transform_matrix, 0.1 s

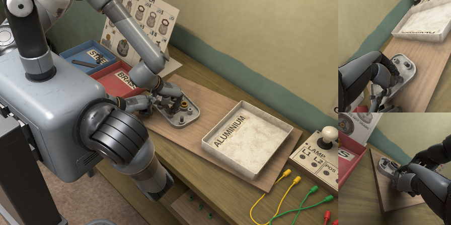R 420 35 14, 36 -17 -92, 82 -42 40, 0, tips 36 77 95, 30 111 120, 6 40 65, -13 37 59. L 466 -48 59, 1 2 -100, -93 38 0, 1, tips 17 -38 122, 24 -53 124, 6 -58 125, -14 -43 56. Camera -230 -613 969, 54 44 -72, 65 -76 2
right matrix: 0.451 0.817 0.360 0.420 0.892 -0.418 -0.170 0.035 0.011 0.398 -0.917 0.014; gripper: 0.000; thumb: 0.036 0.077 0.095; index: 0.030 0.111 0.120; middle: 0.006 0.040 0.065; ring: -0.013 0.037 0.059
left matrix: -0.379 -0.925 0.008 0.466 -0.925 0.379 0.016 -0.048 -0.018 -0.002 -1.000 0.059; gripper: 0.001; thumb: 0.017 -0.038 0.122; index: 0.024 -0.053 0.124; middle: 0.006 -0.058 0.125; ring: -0.014 -0.043 0.056

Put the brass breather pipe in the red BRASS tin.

right matrix: 0.447 0.831 0.331 0.419 0.895 -0.414 -0.169 0.035 -0.004 0.372 -0.928 0.007; index: 0.028 0.089 0.125
left matrix: -0.378 -0.926 0.004 0.466 -0.926 0.378 0.016 -0.047 -0.016 0.002 -1.000 0.062; gripper: 0.000; thumb: 0.019 -0.058 0.113; index: 0.023 -0.044 0.120; middle: 0.006 -0.043 0.117; ring: -0.013 -0.043 0.056
